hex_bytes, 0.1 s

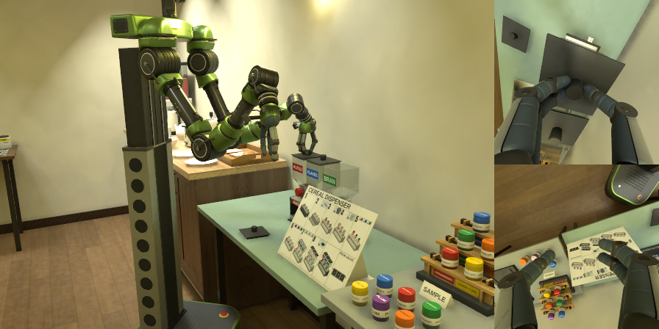R 63 274 1373, 0 100 1, -19 -1 98, 65, tips 0 -41 145, 12 40 146, -12 40 146. L 267 408 2069, 1 100 -3, 79 1 62, 17, tips 0 17 145, 12 -18 146, -12 -17 147. Base. Camera 1494, -1 22 98, 100 4 0

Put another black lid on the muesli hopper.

8008008008008008007C7800800800800800800800800800800800800800800800FC2800800800800800800800800800800800800
